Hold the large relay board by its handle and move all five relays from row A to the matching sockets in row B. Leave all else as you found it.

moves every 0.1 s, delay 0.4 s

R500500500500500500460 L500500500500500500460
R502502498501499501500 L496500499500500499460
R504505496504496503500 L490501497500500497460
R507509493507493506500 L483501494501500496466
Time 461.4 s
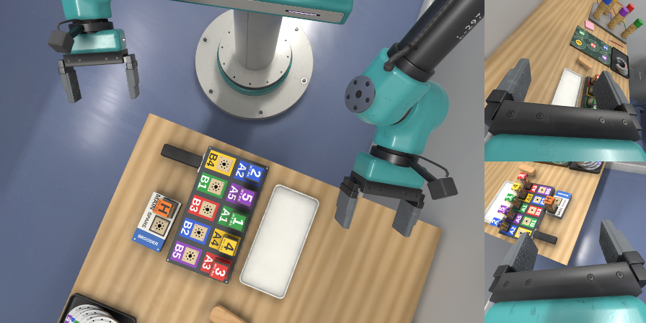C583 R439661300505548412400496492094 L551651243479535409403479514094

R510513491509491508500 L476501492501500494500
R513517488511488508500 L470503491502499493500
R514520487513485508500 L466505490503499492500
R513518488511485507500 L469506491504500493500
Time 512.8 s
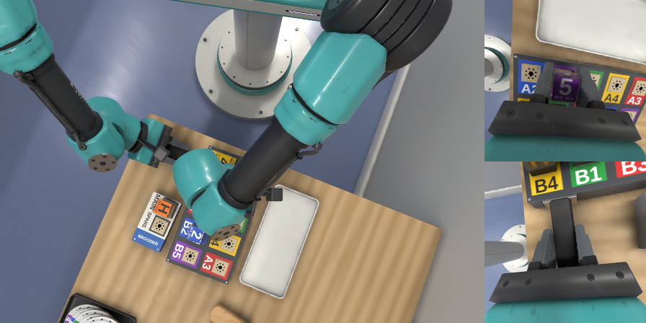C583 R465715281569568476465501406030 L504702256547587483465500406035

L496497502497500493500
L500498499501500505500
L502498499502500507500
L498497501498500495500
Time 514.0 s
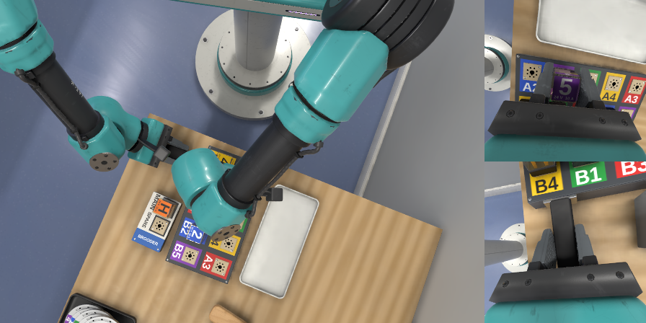C583 R465715281567570475465501406030 L504701256544588484465500406035

L500498500
L499495499
L497491494500503500500
L495488486500506500500
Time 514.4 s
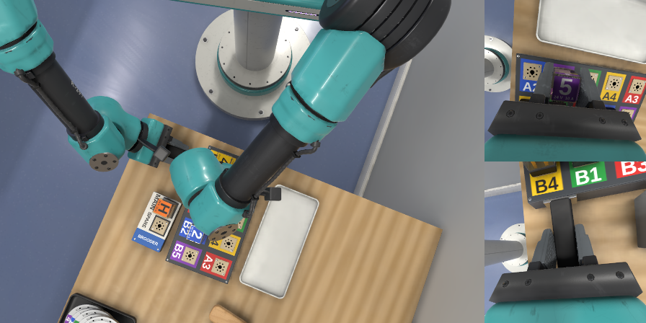C583 R465715281567570475465501406030 L504701256547587483465500406035

L490489474500511500500
L485491463500516500500
L483495458499520499500
L483498458499523500500
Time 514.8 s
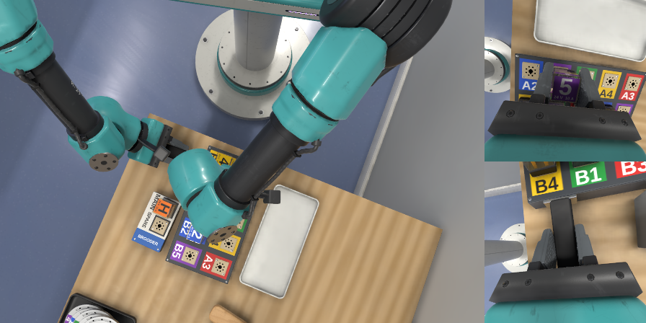C583 R465715281567570475465501406030 L503698253546587481461500408035

L482500459499526500500
L482499462499529500500
L481500468499531500500
L480499473499532500500
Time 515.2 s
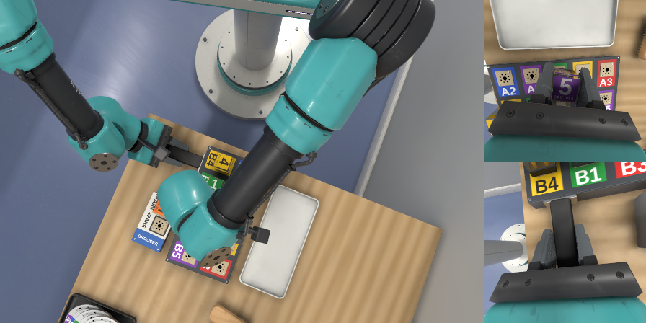C583 R465715281568570475465501406030 L496696237539587469437501422035

L479500481499532500500
L479500489499532500500
L479499496500531500500
L478499500500530500500
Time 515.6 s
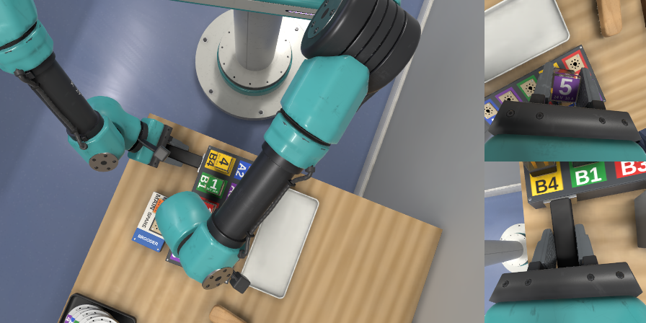C583 R465715281568569475465501406030 L488696222522587455410501456035

L478501503500527500500
L480502505500522500500
L483504506500518500500
L485507506500515501500
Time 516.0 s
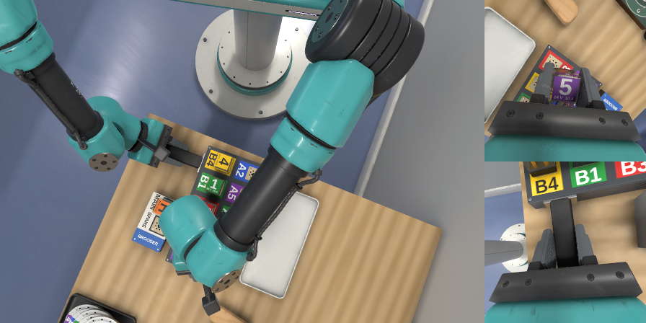C583 R465715281568569475465501406030 L479695219500586450400501501035

L489510504500510501500
L493511503500506500500
L496507502500503500500
L499502500
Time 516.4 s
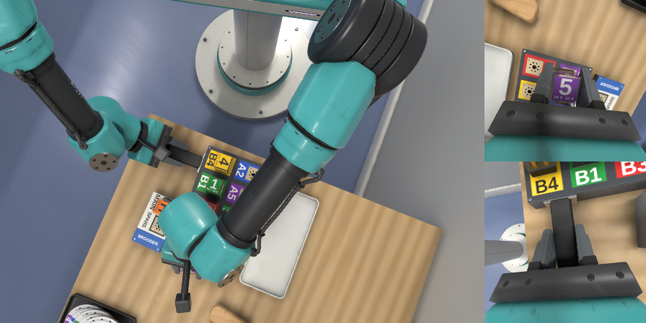C583 R465715281568569475465501406030 L471697222486586452404501529035

hold
hold
hold
L500501500
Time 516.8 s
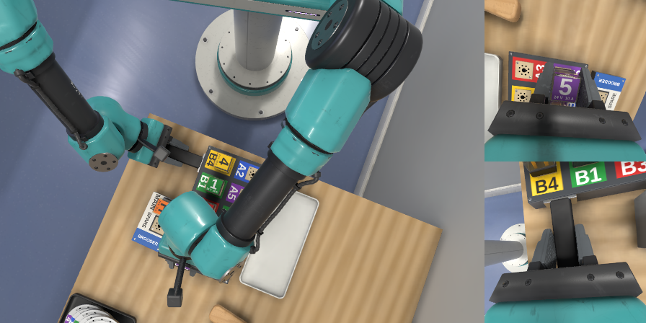C583 R465715281568569475465501406030 L469700222483586453406501535035

L500502500500500501500
L500504500
L500505500
L500505500
L500505500
L500506500
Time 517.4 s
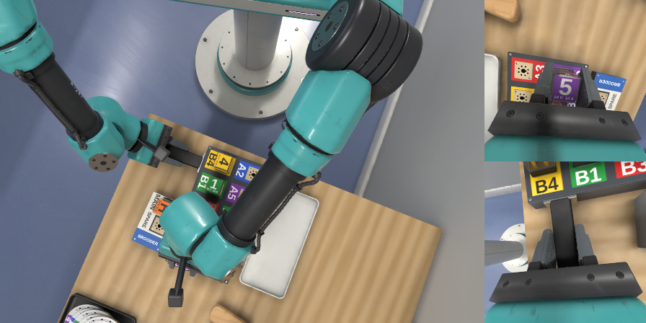C583 R465715281568569475465501406030 L469701222483586453406500534035

L500508500
L500509500
L500510500
L500511500500500500500
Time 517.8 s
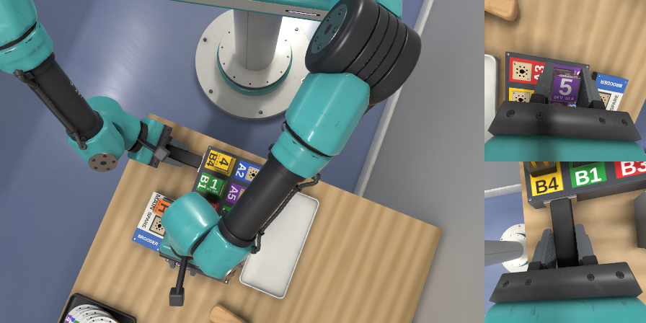C583 R465715281568569475465501406030 L469703222482586453406500535035

L500513500
L500515500
L500517500
hold
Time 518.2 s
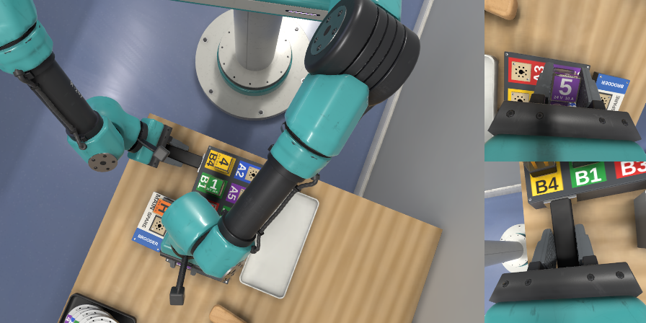C583 R465715281568569475465501406030 L469704222482586452406500535035

hold
R500500501500500499500 L500507500
R500500500499500499514 L500502500500500500512
L500501500
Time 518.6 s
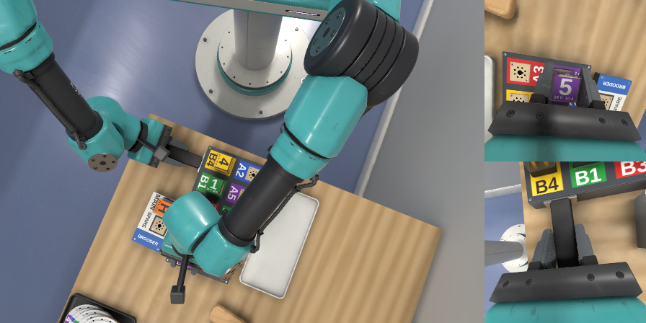C583 R465715281568569475465501406030 L469705222482586452406500535035

hold
hold
R500498500 L500498500
R497491501 L500488500
R494483503 L500476500500500500540
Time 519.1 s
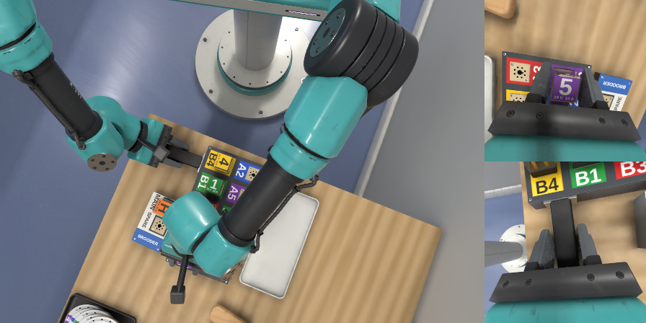C583 R465715281568568475465500406044 L469705222482586452406500535047

R491475504 L501462501499500501540
R489470505500500500540 L505453501498501502540
R487468506500500500540 L514452502495501505536
R486468505500500500540 L524460503493501507500
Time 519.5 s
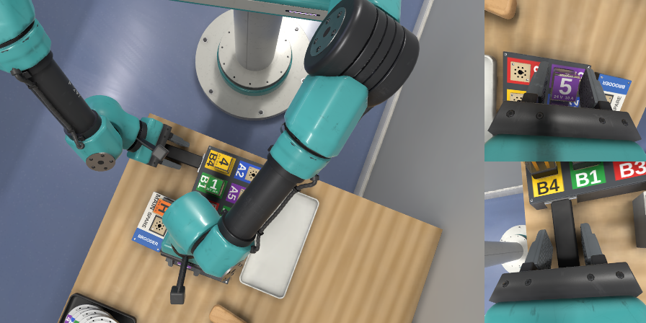C583 R464712281569568474465500406044 L469702222482586452406500535047

R485468505500500500538 L536470505493501507500
R485471506 L544481506495501506500
R487475505 L550487507496501505500
R491482504 L547491507496501504500
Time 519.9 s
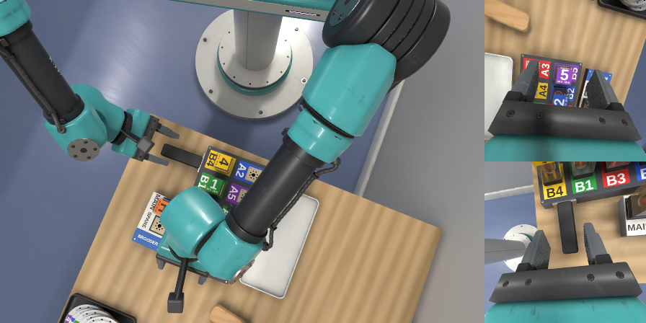C583 R459700283569568474465500406061 L473683223477582448407497536080

R495490502 L538494506497500503500
L528497504498500501500
L514499502
L505500501500500500500
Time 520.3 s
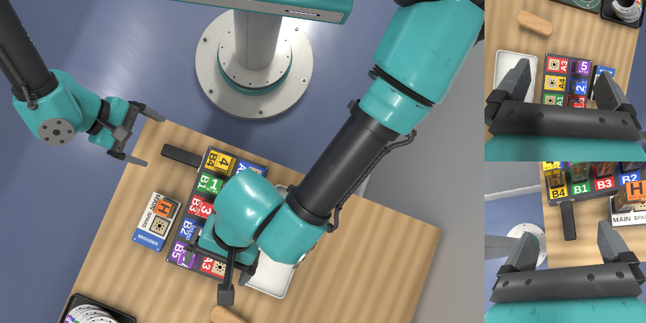C583 R453688285569568474465500406094 L492674226470575442408492538094

hold
hold
hold
hold
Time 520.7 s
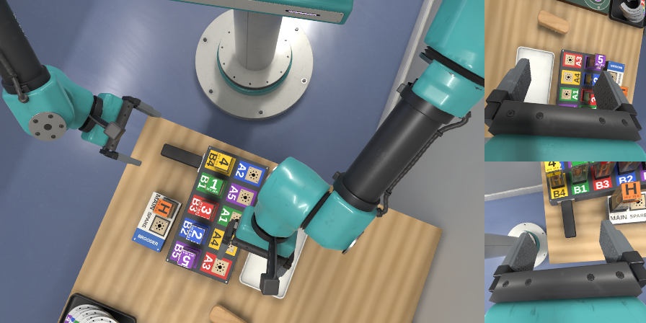C583 R452686286569568474465500406094 L502673227468573440408491538094

hold
hold
hold
hold
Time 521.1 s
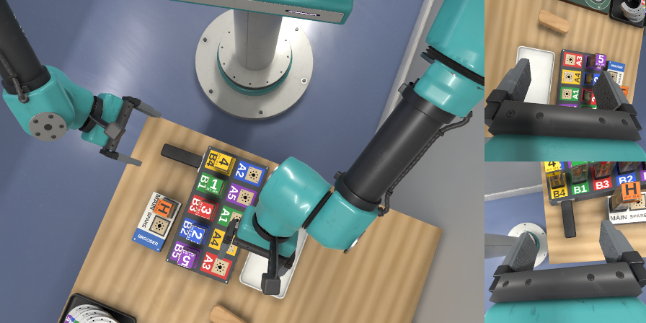C583 R452686286569568474465500406094 L502673227468573440408491538094

hold
hold
hold
hold
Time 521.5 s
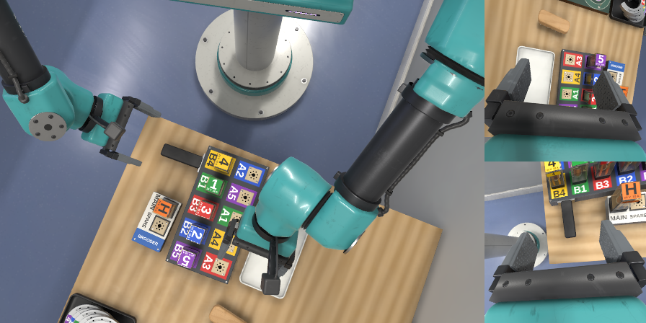C583 R452686286569568474465500406094 L502673227468573440408491538094

done
